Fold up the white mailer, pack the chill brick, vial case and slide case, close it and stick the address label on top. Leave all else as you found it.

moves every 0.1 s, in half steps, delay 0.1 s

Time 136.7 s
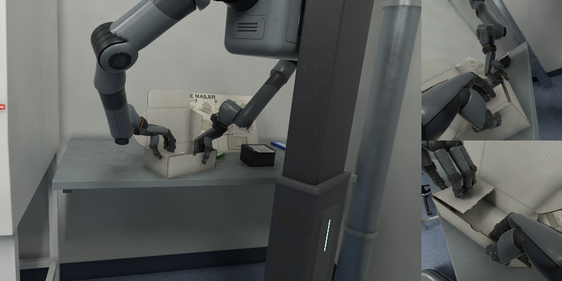C513 R499594574501595468425521563000t518540622i524554622m506554622r487552620e582486599 L464584555523594524435533431037t517480623i526426624m506425623r485423621e441495460

L509522511472500527500i500498500m500497501
L503522505472500525500i500503500m500502501r500503500
L498522499476500520500t501491499m500501500r501506500
L496522499481500517500t501486499i500506500m500503500
L496520499486500513500t500493500i500502500m500501500
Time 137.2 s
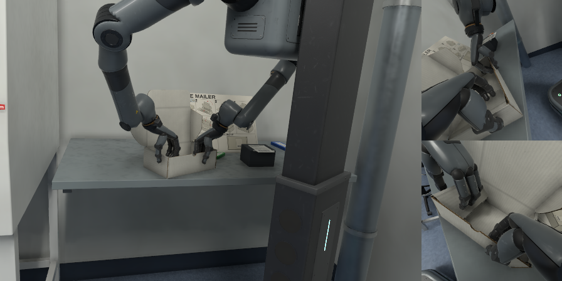C513 R499594574500595468425522563000t518540622i524554622m506554622r487552620e582486599 L465590556499600498431498427043t517483623i526424625m506422624r485425621e437481479

L496518499492500508500t500494500i500502500m500502500r500502499
L494516498493500504500t500493499i500503499m500503500r500503499
L494514498495500505500i500504499r500502500
L494510498495500503500m500503500r500501500
L492510498i500503500r500501500
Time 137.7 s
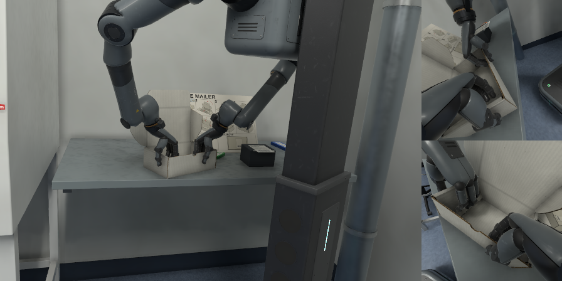C513 R499594574500595468425522563000t518540622i524554622m506554622r487552620e582486599 L464593555492599492432488428033t517477623i526428624m506426624r485428621e438480484

L490508497498500501500t501496500i500503500m500503500r500502500
L490506497i500502500m500502500r500501500
L492504498i500502500m500502500
L492504498t500498500i500503500m500502500
L492502498t500498500m500503500
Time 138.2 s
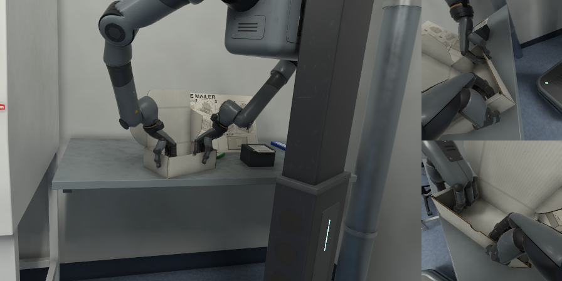C513 R499594574500595468425522563000t518540622i524554622m506554622r487552620e582486599 L462594554491599490432487428026t518472623i526430624m506428624r485428621e438480484

L490498497i500503500
L490494497
R509520498 L492490500t500499500i500504499
R509514498
R509508498 Lt500498500i500505499m500504499
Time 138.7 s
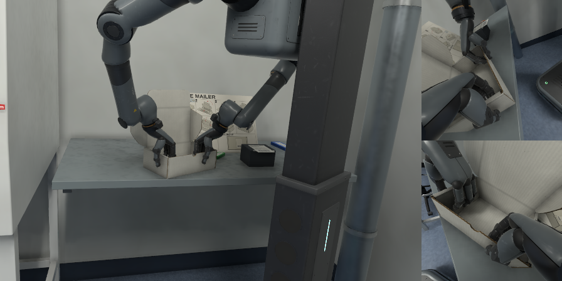C513 R499594574500595468425522563000t518540622i524554622m506554622r487552620e582486599 L462593553491599490432487428024t518470623i526430624m506428625r485428621e437479483

hold
Rr500497499
hold
Lm500503499
hold
hold
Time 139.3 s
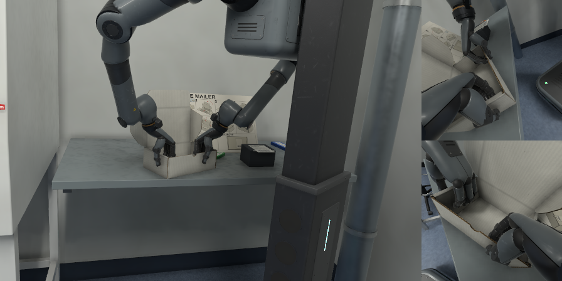C513 R499594574501595468425522563000t518540622i524554622m506555623r487553620e582486599 L462593553491599490432487428021t518469623i525431624m506430625r485429621e437479483

L498508501
L499516502
L499520502
L500524500t500497499i500503500r500501500
L498524499t500495498m500503500
L498524499t500493498i500505499
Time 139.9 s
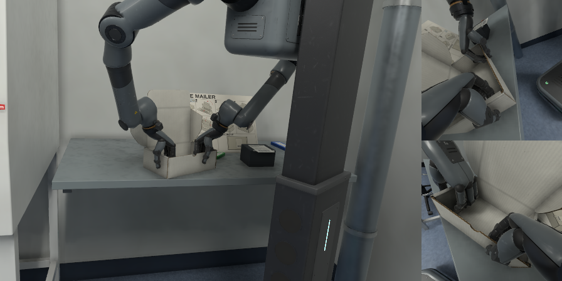C513 R499594574501595468425522563000t518540622i524555622m506555623r487553620e582486599 L462596554491599490432487428023t517471623i525432624m506430624r485429621e439482484

L499520498t501492498
Lt501493498i500505499
Lt501493499i500503500
Lm500503500
Lt502490497i500505499
Lt503485496i499508498m500505499r500501500
Lt503484496i499509498
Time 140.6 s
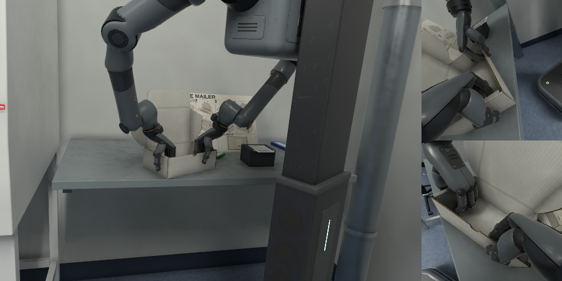C513 R499594574501595468425522563000t518540622i524555622m506555623r487553621e582486599 L462597554491599491432487428024t517472623i525432625m506430625r485429621e440484484

Lt503483495m500506498r500502500
Lt503483495i499509498
Lt503482494i499510497m500507498
Lt503481494i499511497r500502500
Lt503480493
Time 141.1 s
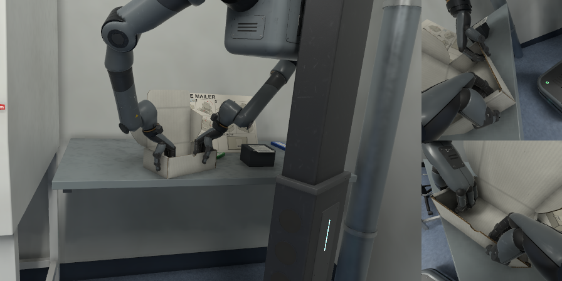C513 R499594574501595468425522563000t518540622i524555622m506555623r487553621e582486599 L462597554491599491432487428023t517471623i525433624m506430624r485430621e440484484

hold
Lt504478493i499512497m500508498r500503499
hold
Lt504477492i499513497
Lt504476491
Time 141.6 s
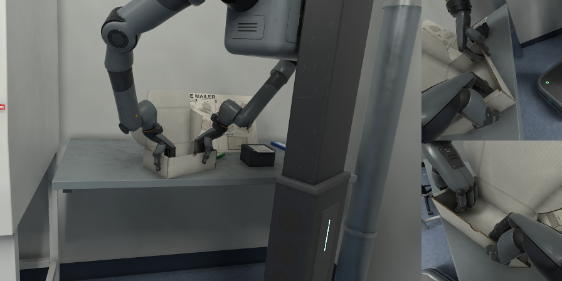C513 R499594574501595468425522563000t518540622i524555622m506555623r487553621e582486599 L462598554491599491432487428021t517470623i525434624m506431624r485431620e440484484

Lt504475490i499513496m500508498
hold
Lt504474490i499514496m500508498r500502500
hold
Lt505474489i499514496m500507498r500503500
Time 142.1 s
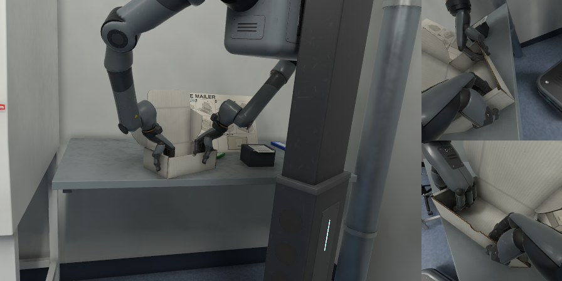C513 R499594574501595468425522563000t518540622i524555622m506555623r487553621e582486599 L462598554491599491432487428015t517467622i525436623m506434624r486433620e440484483

hold
Lt505475489i499512496m500506498r500503500
Lt504477491i499511497m500505499r500503500
Li499511496m500505499
L507500506r500503499
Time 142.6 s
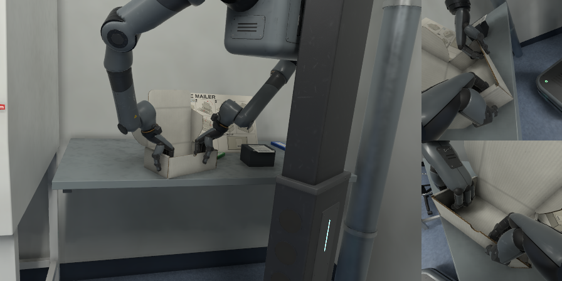C513 R500594574501595468425522563000t517540622i524554622m506554622r487552620e582486599 L461598553490599490432486428005t518461620i525441623m506439623r486436620e440484483

L509498507
L509496507
Lr500502500
hold
hold
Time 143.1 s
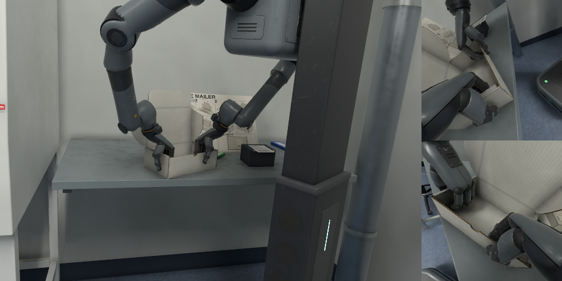C513 R500594574501595468426522563000t517540622i524554622m506554622r487552620e583485599 L461598553490599490432486428005t517461621i525441623m506439624r486438620e440483484

Lr500503499
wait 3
L505496504509500490500t503485494i500507498m500503499r500502500
L502496501520500481500t503490496i500504498m500501499r500501500
L499496498525500478500t503493498i500502500
L497496497525500476500t502496499i500501500m500499500
L495494496525500476500t502498499i500501500
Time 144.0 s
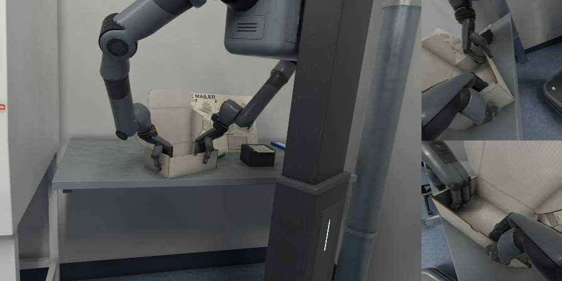C513 R500594574501595468426522563000t517540622i524554622m506554622r487552620e583485599 L461597553503600503431504428006t518462621i525440624m506439623r486438621e441493471

L495494496525498478500t501496499i500502499m500501500
L495492496525498478500t500496499m500502500
L495492496525500478500t500497500i500501500
L493492496525500478500
L494494498522498479500t500497500i500501500m500501500r500501499
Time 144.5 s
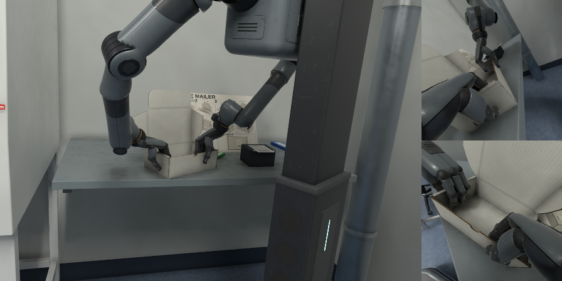C513 R500594574501595468425522563000t517540622i524554622m506554622r487552620e583485599 L461595553524594525435535432008t518464622i525440624m506439624r486437621e448502464

L494496498514498487500
hold
Li500502500m500502500r500501500
L498500499
hold
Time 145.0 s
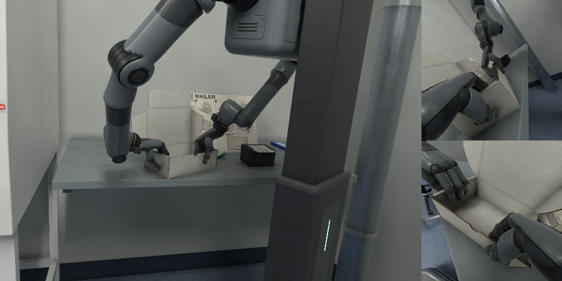C513 R500594574501595468425522563000t517540622i524554622m506554622r487552620e582486599 L461594553531589533439545435009t518465623i525439624m506439625r486436621e450504463

Lt500495498r500502499
Lt500493498i500503499m500502499
L498506499t500489496i500505498m500503498
L498512499t501488496
L498516499i500504499
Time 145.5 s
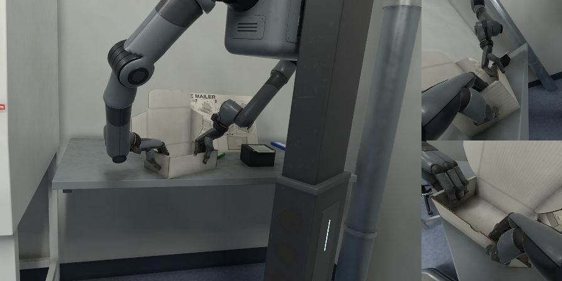C513 R500594574501595468425522563000t517540622i524554622m506554622r487552620e582486599 L461595553531589533439545435008t518464623i525440624m506439624r486436621e451505464

L498520499t501490497
L498524499t500491498i500505499m500504499
L498528499t500491497i499508498r500501500
L498530499
L499528498
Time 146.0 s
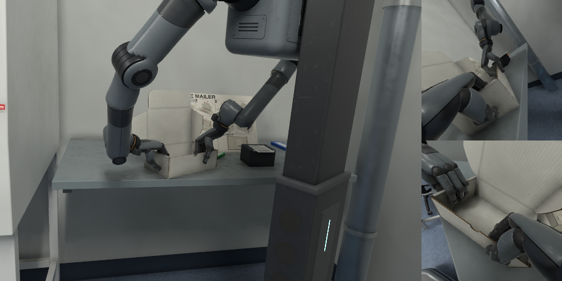C513 R500594574501595468425522563000t517540622i524554622m506554623r487552620e582486599 L461596553531589533439545435008t518463622i525438624m506439624r486435621e452505466

L501530498
hold
L499530498
hold
L499530498
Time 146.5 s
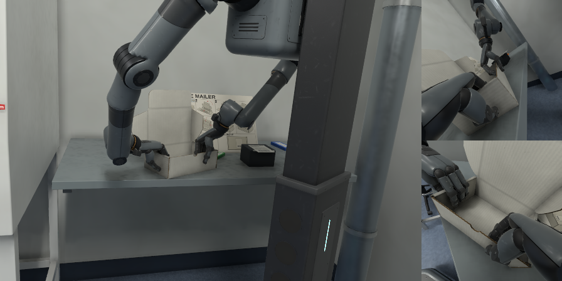C513 R500594574501595468425522563000t517540622i524554622m506554623r487552620e582486599 L461597553530589533439545435008t517463622i525437624m506439624r486436621e453506466

Rt504524489
hold
L499528496
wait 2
R500516500 L499524496
R500520500 L499520496
R502522501 L499516496
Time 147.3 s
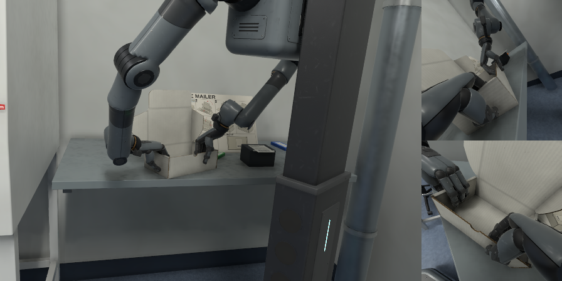C513 R500594574501595468425522563000t518540622i524554622m506554622r487552620e582486599 L461597553530590533438544435009t517464622i525437624m506440624r486436621e453506466

Rt503525488r500498499 L499512496t501492498i499507498m500502499r500501500
R502520501 L499502498498502501500t500497500i500502500m500501500
L501490498492502506500t501500500i500499500m500499500r500499500
L504470499484502512500t500501500i500497501
L508452500478502519500t500499499i500499500m500502499r500501500
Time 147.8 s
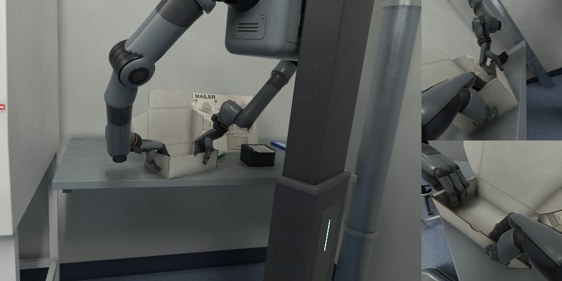C513 R500594574501595468425522563000t518539622i524553622m506553622r487551620e582486599 L461595552526593527436538433010t517465623i525438624m506438625r486435621e447501463

L510446501475500524500t500499499i500499500m500501499r500500499
L510448503475500524500t500501500i500498500m500499500r500498500
L509450505473500523500t500504500m500496500r500497500
L509452505473502523500i500499500m500497500r500498500
L510452503473502523500t500504500i500498500m500496500r500498500
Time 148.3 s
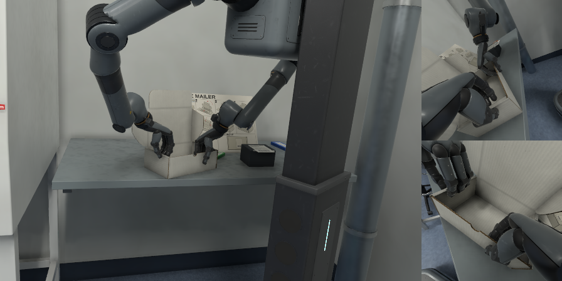C513 R500594574501595468425522563000t518539622i524553622m506553622r487551620e582486599 L463581552504600505431506428015t517467622i525435624m506436624r486433621e432477470

L506456502473500522500t500504501m500496500
L500472500484498514500t500505501i500498500
L498490501
L499500502498500499500i500499500
L498502501t500502500
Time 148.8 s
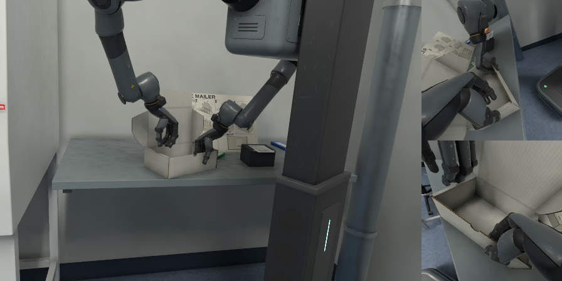C513 R500594574501595468425522563000t518539622i524553622m506553622r487551620e582486599 L463574551490599490432486428024t517473623i525433624m506432624r486432621e431461482

L492502500
L465502492502488492500
L432500483506476485500
L414492474507470483500
L414484474507468483500
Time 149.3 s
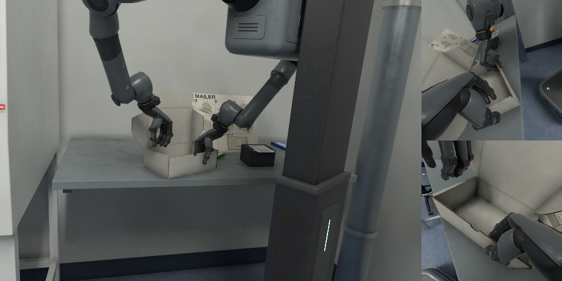C513 R500594574501595467425522563000t518539622i524553622m506553622r487551620e582486599 L454573548498600492440493420026t516474623i525432624m506432624r486432621e428465469

L421482484507466483500
L427484494504466485500
L430490505502466484500
L430498513502466484500
L435508517502466486500
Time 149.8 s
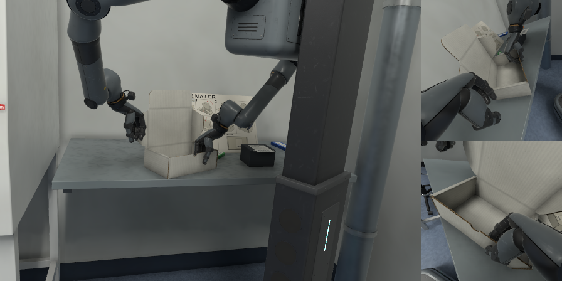C513 R500594574501595468425522563000t518539622i524553622m506553622r487551620e582486599 L435569546515599499467504406026t516474623i525432624m506432624r486432621e428469457

L444510522501466488500
L456510523501464490500
L465508521502462494500
L476504520501462496500
L482504518501464498500
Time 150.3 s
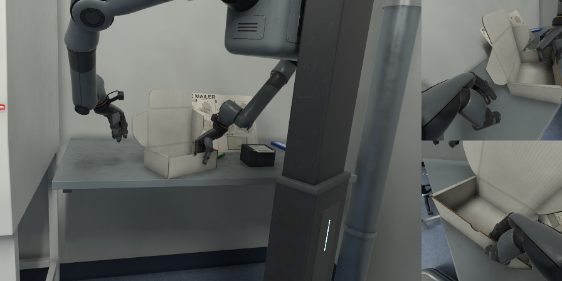C513 R500594574501595468425522563000t518539622i524553622m506553622r487551620e582486599 L423570551524597507501507400026t516474623i525432624m506432624r486432621e429474457

L491500518501464498500
L497498518500464500500
L508496523501464502500
L520498533501466502500
L542502549502480501500
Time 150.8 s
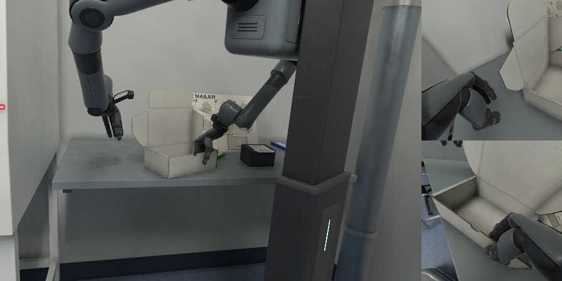C513 R500594574501595468425522563000t518539622i524553622m506553622r487551620e582486599 L422570557520597515534508406026t516474623i525432624m506432624r486432621e429474456

L560506559500492500500
L561506521
L549504474
L545502452502500501500
L554502457504498501500e504512455
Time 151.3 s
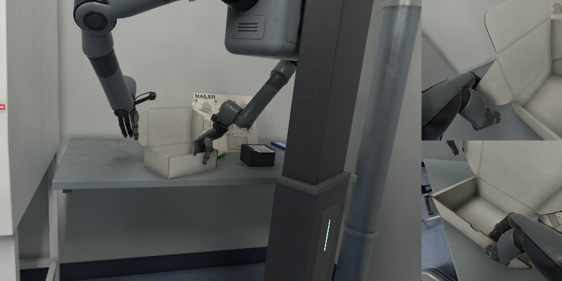C513 R500594574501595467425522563000t518539622i524553622m506553622r487551620e582486599 L436570560519597517540508409026t516474623i526431625m506432624r486432621e430476455

L565504477504496501500e508518471
L569504499506496502500i500503500e512528487
L568506525508494502500i500503500
L558506545510492503500
L539504561509490505500
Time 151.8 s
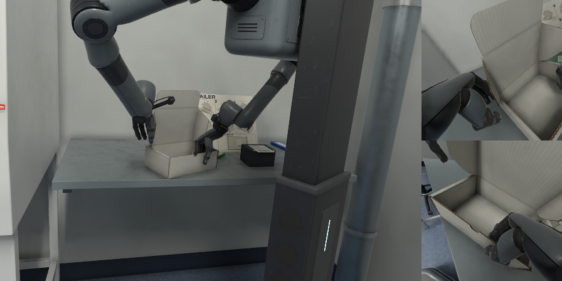C513 R500594574501595468425522563000t518539622i524553622m506553622r487551620e582486599 L452571558515596524545515412025t516474623i525432625m506432624r486432621e434484453

L522504569511490505500
L506504574511490505500e526536549
L493504575510490507500e525532551
L483504574510488507500i500498500e528530547
L478506564510488507500e530530542
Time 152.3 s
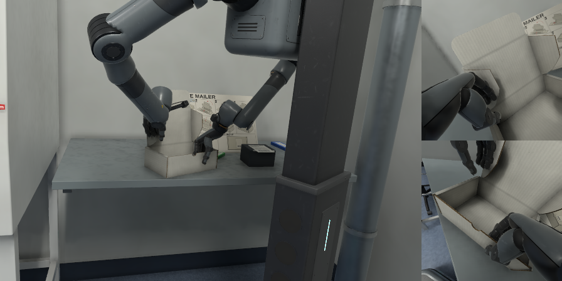C513 R499594575501595468426522563000t518539622i524554622m506553622r487550619e582486599 L455572576507594534553525419024t516474623i525434625m506434624r486432621e441494464

L483504539507492504500i500498500m500497501e520518524
L493500510e505504505
L507498477496506499500m500493502
L519498449491512495500m500492502
L529500435490512493500m500493502
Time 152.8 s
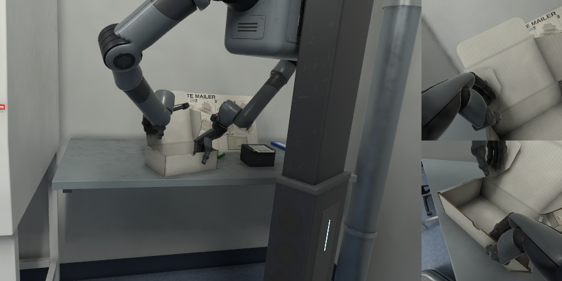C513 R499594575500595468426522563000t518540622i524555622m506553622r487550619e582486599 L454572579505593536554528421025t516474623i525432625m506433624r486432621e441494464

L535500435490510493500e478474461
L543500437491510495500m500501500e481476465
L544498440493508496500m500503499
L546500440493506496500
L542500447493506496500m500502499
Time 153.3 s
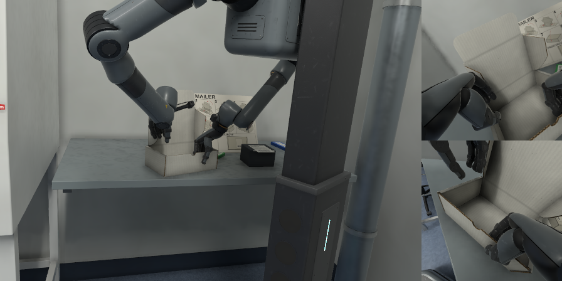C513 R499594575500595468426522563000t518540622i524555622m506553622r487550619e582486599 L464571562512595529548520415026t516474623i525432625m506430625r486432621e437490453

L528502468m500501500
L510502488498502499500
L500500500
hold
hold
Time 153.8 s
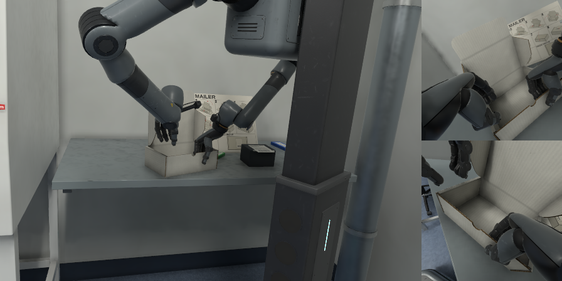C513 R499594574501595468426522563000t518540622i524555622m506553622r487550619e582486599 L469571555514596526546517413026t516474623i525432625m506432625r486432621e437489451

hold
R507516496t501519491i499491497m500499499
R507514496t501513495i500494498m500499500r500501500
R507512496t500504499i500498500m500499500r500501500
R507510496t500499500i500500499m500501500
R505506495t500498500i500501500r500501500
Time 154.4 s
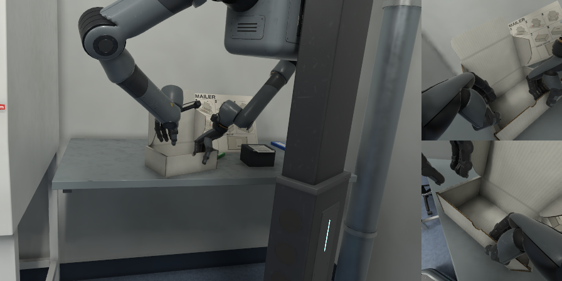C513 R500595574501595468426523563000t518539622i524556623m506554622r487551619e582486599 L469571556514596526546517413026t516474623i525432625m506432625r486432621e437489451

Rt500501500i500499500r500499500
R501498498t500500499i500499500m500501500r500501500
R500488500t500497500i500502500m500503501r500504500
R500454500500502500500t499489500i501511500m500509501r499511501e503466518
R501418502500504500500t499492501i501509501m500506502e511442526
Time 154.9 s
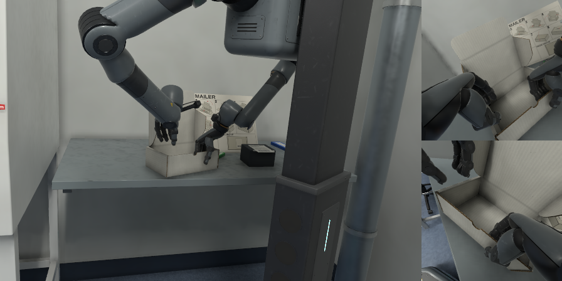C513 R500591574501595467426523563009t518534622i525560623m506558623r487556620e583483600 L469571556514596526546517413026t516474623i525432625m506432625r486432621e437489451

R503402503500506500500t499492501i501510501m500509501r499510501e518432526
R504408501i500503501m500506501r499508501
R502442501500502500500i500501501
R500480500
hold
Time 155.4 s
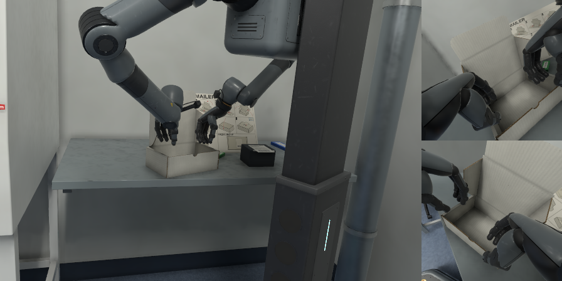C513 R501573574500595468428522566025t517526623i525568625m506567624r486568621e587471605 L469571556514596526546517413026t516474623i525432625m506432625r486432621e437489451

hold
hold
Rt500499500
R502498499
R504498499
R502500499
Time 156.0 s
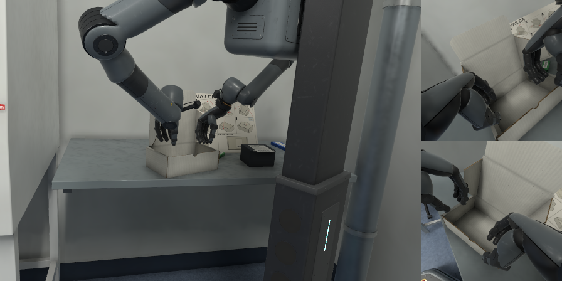C513 R501572574500595468428523565025t517526623i525568625m506567624r486568621e587471605 L469571556514596526546517413026t516474623i525432625m506432625r486432621e437489451

hold
hold
R532504528493494509500 L472502465489502495500e481466486
R566506552489486518500 L444506432480506490500e467436468
R584506563488484521500 L428514424483508485500e475438456
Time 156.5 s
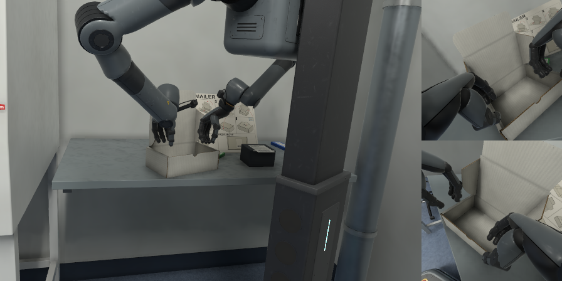C513 R507573579496593464423520561026t517525623i525568625m506567624r486568621e595468603 L463572549517597519545509411026t517474623i525432625m506432625r486432621e433482447

R585506561488486521500 L426522429491508481500
R581504558491488518500 L431526429504498487500
R578502555494490515500 L440528425514488496500e550538396
R578496555494494515500 L449534415513486504500
R581492558496496513500 L452536412511492512500
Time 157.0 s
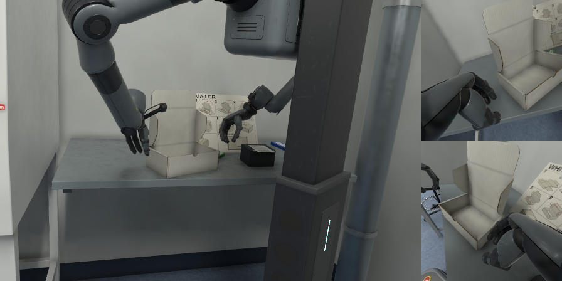C513 R529573594486589456415512551026t517525623i525568625m506567624r486568621e619468590 L446579529525594523548508413026t517474623i525432625m506432625r486432621e441484425

R583490561499498512500 L451536409508498517500
R580488562500500508500 L450538411503502519500
R580488556501504496500 L464528438500502515500
R580486548505506483500
R582484540509512476500 L494502500
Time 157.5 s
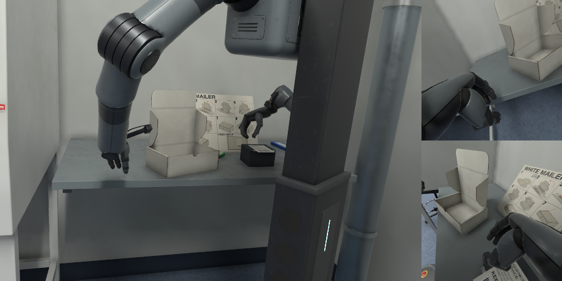C513 R551570609485589457415511552026t517525623i525568625m506567624r486568621e628461584 L436586512514596526546517413026t517474623i525432625m506432625r486432621e463496409

R586484535511516474500
R587484531511518474500
R586482528511518474500
R559488519509512482500
hold
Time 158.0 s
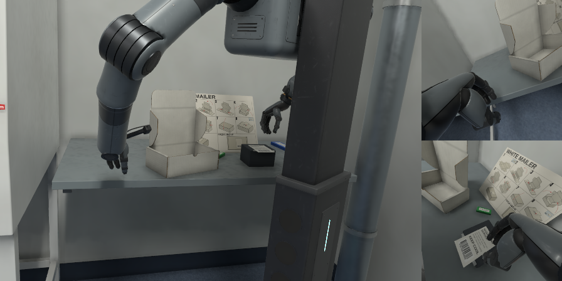C513 R573565617500594467428523565026t517525623i525568625m506567624r486568621e630444583 L436586512514596526547517413026t517474623i525432625m506432625r486432621e463496409

hold
hold
hold
B506500496
B518500487
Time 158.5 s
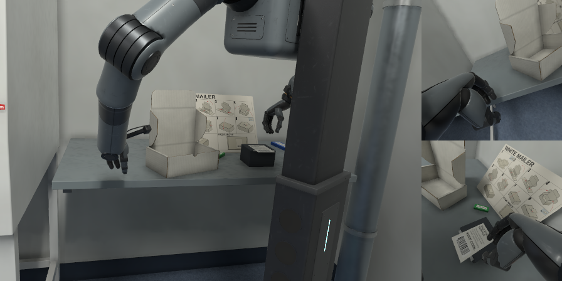C513 R573566617500595468428523565026t517525623i525568625m506567624r486568621e630444583 L436586512514596526547517413026t517474623i525432625m506432625r486432621e463496409

B533499475
R496504507 L493504509 B545498464
R495506509499502498500 B554498459
R496504507 B559498458
B559498458
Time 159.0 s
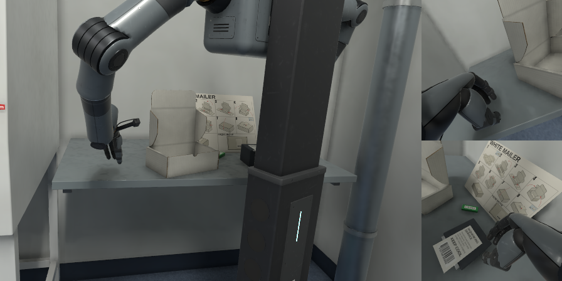C513 R573566631497595468437523574026t517525623i525568625m506567624r486568621e624444590 L423586545517596524535517408026t517474623i525432625m506432625r486432621e437496439

B555498458
B547498465
B536499474
B522499486
hold
